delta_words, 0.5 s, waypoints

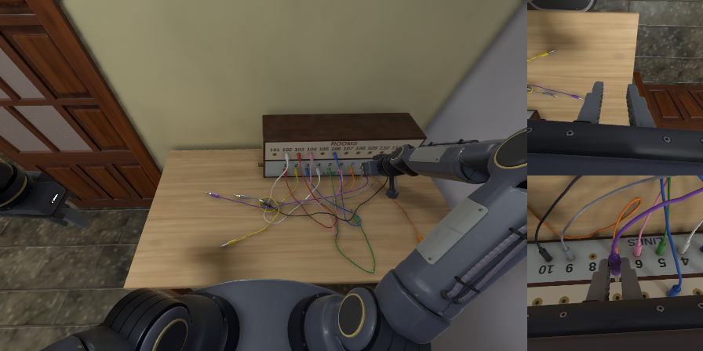R 383 618 494, -4 86 50, -100 0 -7, 12. L -384 391 190, 0 99 11, -100 0 4, 28. Base. Head 0 52. Camera 773, 0 79 61, 100 0 0

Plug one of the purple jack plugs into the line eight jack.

R right 48 down 78 away 30 cw 2 close 12 L right 0 B500500500
